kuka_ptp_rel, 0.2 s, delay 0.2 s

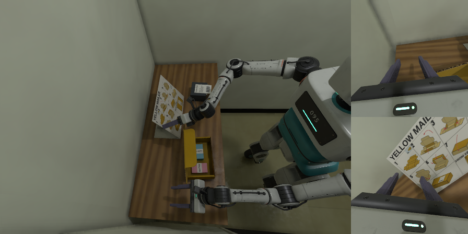R joints 74 33 -82 84 26 -66 129, 720 -216 175, 79 -16 -59, -59 -47 -66, 78. L joints 41 0 -8 73 10 -60 -4, 753 159 148, 79 -17 -59, -21 -98 1, 64. Torso joints 392. Base. Camera 660 260 1061, 2 -51 -86, -98 15 -11

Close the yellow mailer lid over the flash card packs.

R: PTP_REL {A1 -0.09, A2 0.45, A3 -0.45, A4 3.23, A5 -0.70, A6 -2.29, A7 1.78}
L: PTP_REL {A1 -2.72, A2 -0.21, A3 -0.41, A4 4.94, A5 -0.95, A6 -2.11, A7 1.01}
